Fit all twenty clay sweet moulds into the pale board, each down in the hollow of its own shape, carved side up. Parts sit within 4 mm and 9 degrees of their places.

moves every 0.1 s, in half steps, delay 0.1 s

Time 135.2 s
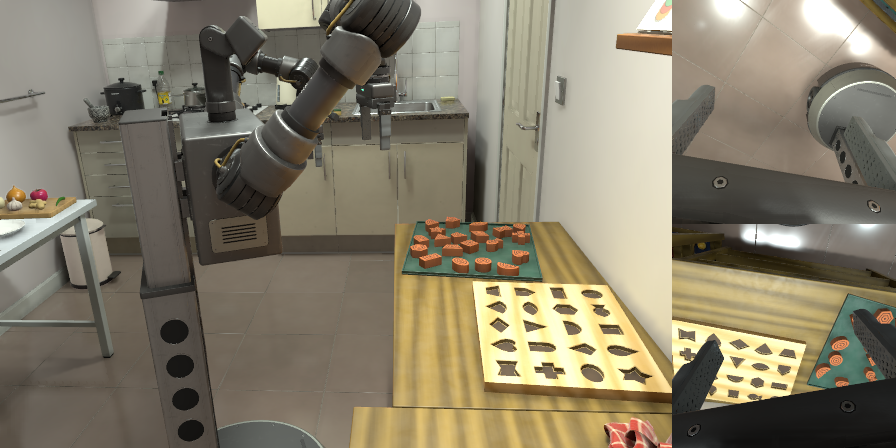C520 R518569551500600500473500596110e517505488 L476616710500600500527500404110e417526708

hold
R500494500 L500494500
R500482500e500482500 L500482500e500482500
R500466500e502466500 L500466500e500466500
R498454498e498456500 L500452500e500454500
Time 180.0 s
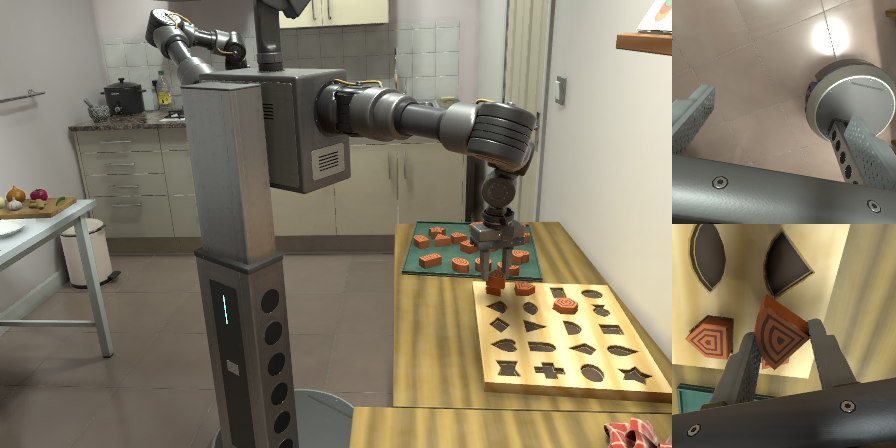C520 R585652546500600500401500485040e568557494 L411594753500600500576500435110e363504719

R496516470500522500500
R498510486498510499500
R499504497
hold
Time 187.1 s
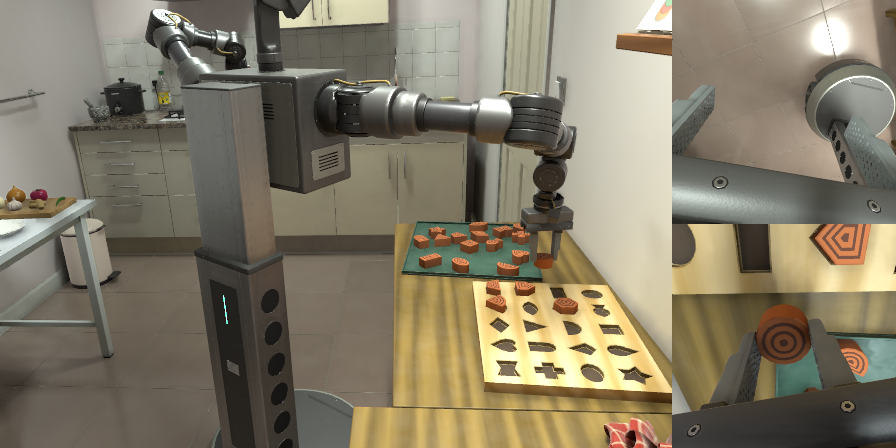C520 R623651567500600500400500496041e593557522 L411594753500600500576500435110e363504719

R579504426501506498500
R570506435
R556510448498504499500
R537516466498504499500
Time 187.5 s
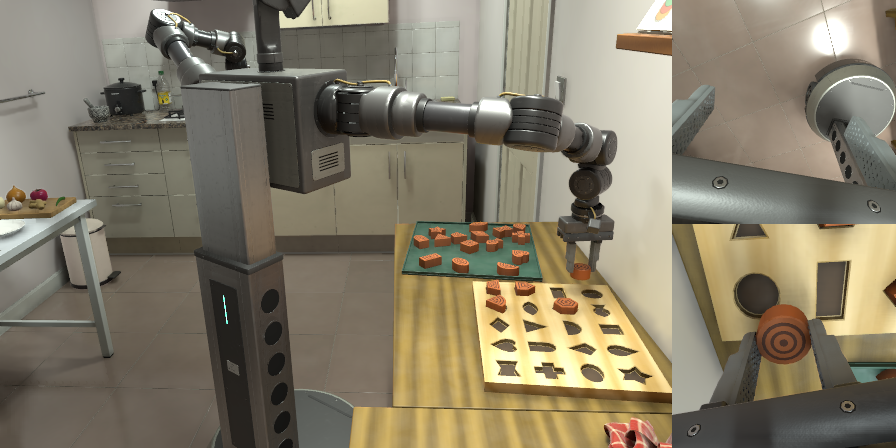C520 R638652552500600501400500500041e592557521 L411594753500600500576500435110e363504719

R522518481e508500512
R510512491e505496509
hold
hold
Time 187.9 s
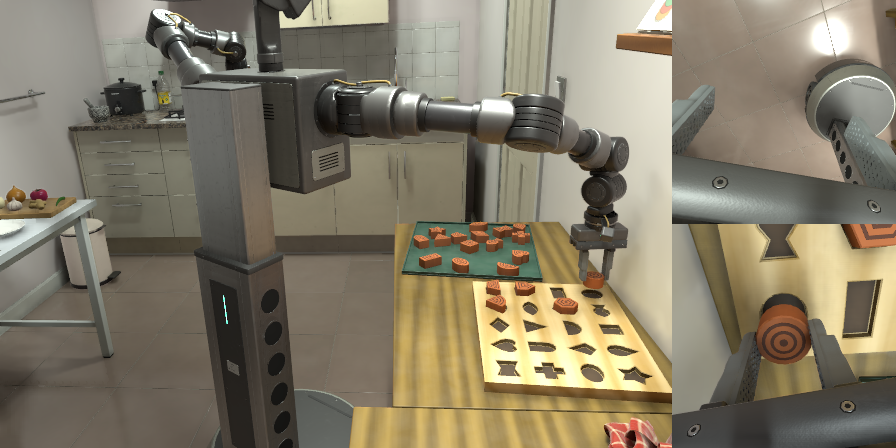C520 R643655548500600500400500501041e594557524 L411594753500600500576500435110e363504719

hold
R498514499
R498530499
R500532500
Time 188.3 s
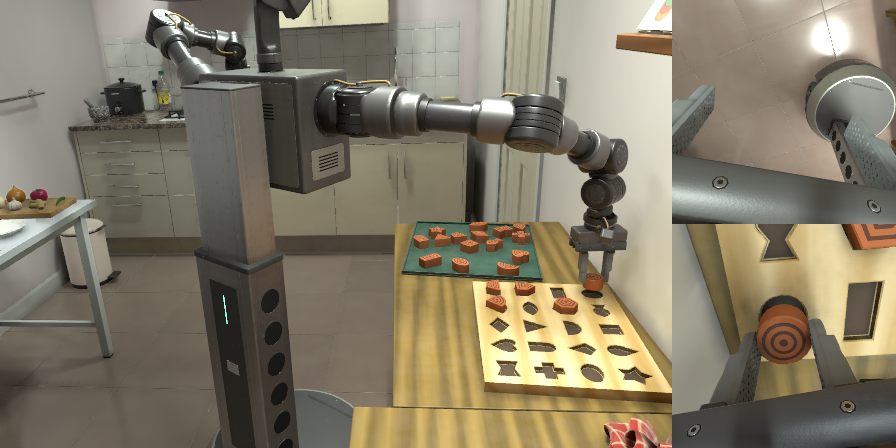C520 R643657548500600500400500501041e594558525 L411594753500600500576500435110e363504719

R500526500
R500518500
R500512500
hold
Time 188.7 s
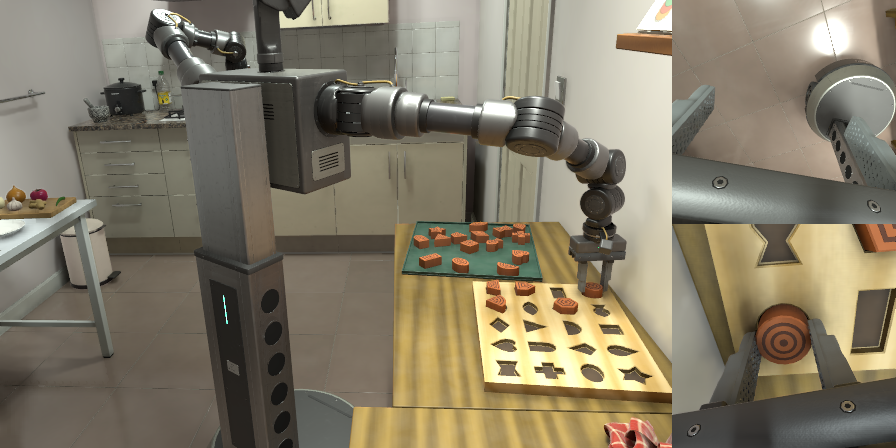C520 R643662548500600500400500501041e595559527 L411594753500600500576500435110e363504719

hold
hold
R498500499500500500511
hold
hold
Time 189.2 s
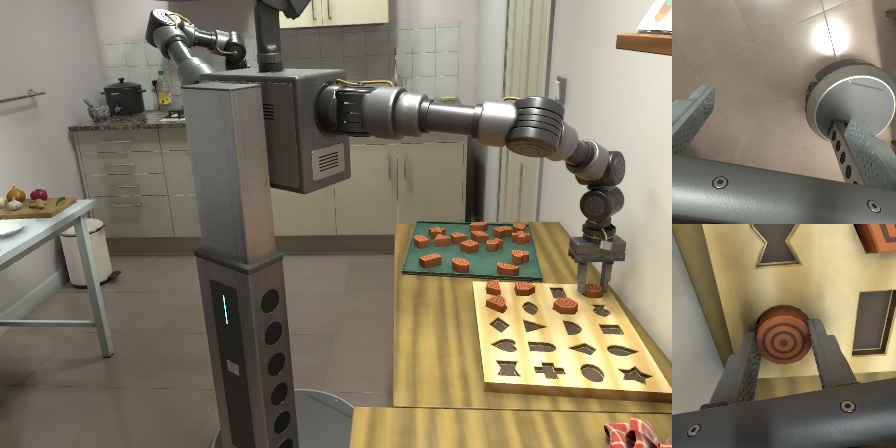C520 R643663548500600500400500501042e595560527 L411594753500600500576500435110e363504719

hold
R500496500
R500478500
R499460502
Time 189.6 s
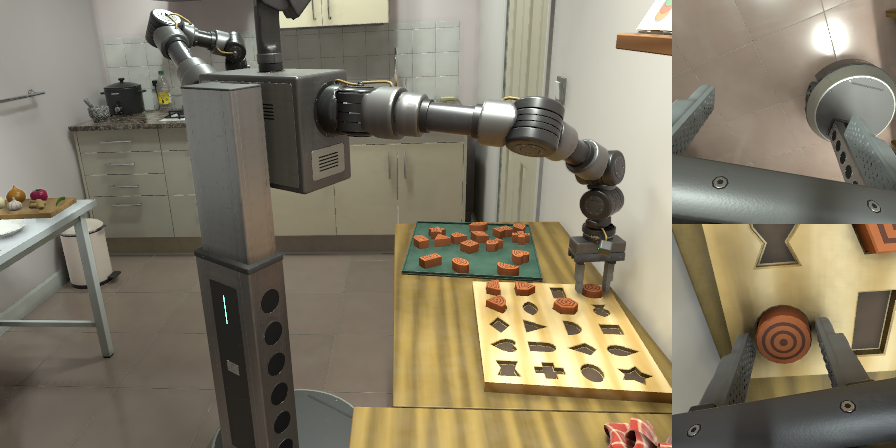C520 R642662548500600500400500501052e595560527 L411594753500600500576500435110e363504719

R495454515500502500500
R489458530500504500507
R480470550500506500500
R474480567500508500500
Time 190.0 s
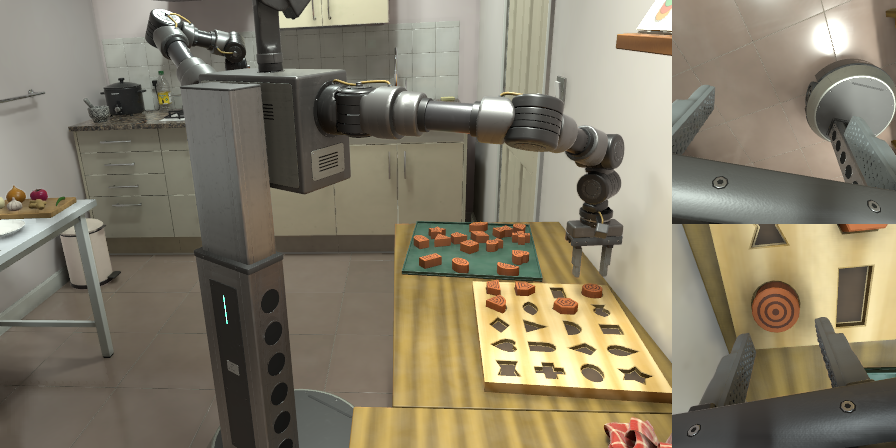C520 R641653553500600500400500503052e594557524 L411594753500600500576500435110e363504719

R470488583499508502500
R466494592499510502500
R462498595500510500500
R462500595500510500500e519498546
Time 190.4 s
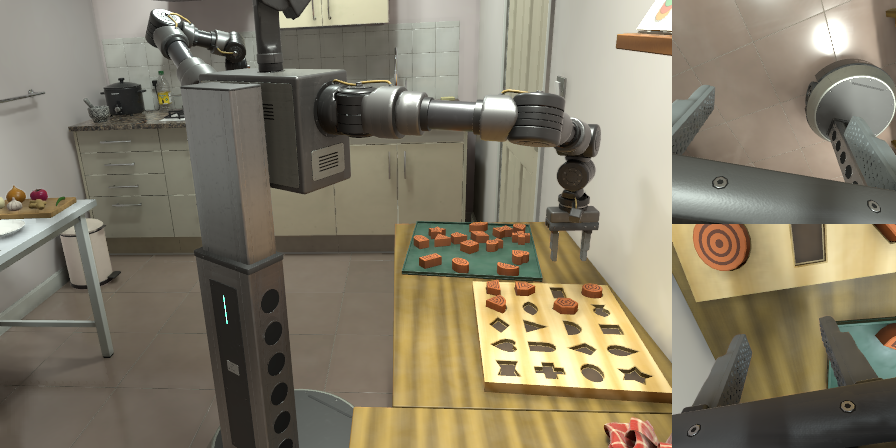C520 R634651571500600500401500510059e596557529 L411594753500600500576500435110e363504719

R465500594502512501500e522492554
R465500594502512501500e521496557
R465502594500510500500
R463506593500510500500
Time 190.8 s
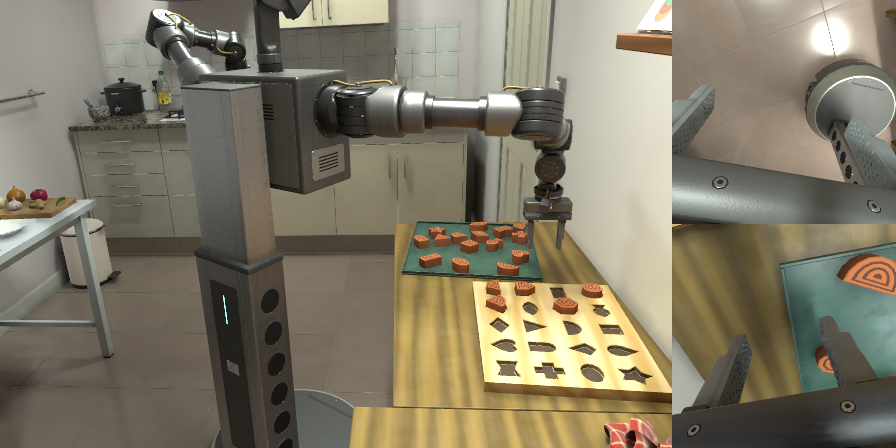C520 R626651591500600500402500519059e601556540 L411594753500600500576500435110e363504719

R469512580500510500500
R475520566502508501500
R483528543502506501500
R489530524
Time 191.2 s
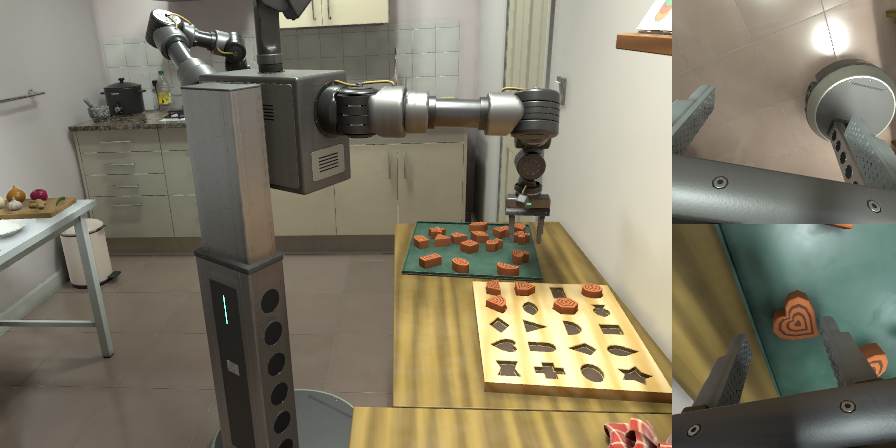C520 R620654607500600500403500525059e604558554 L411594753500600500576500435110e363505719

R495520511
hold
R500500500500500500500
hold
R500502500
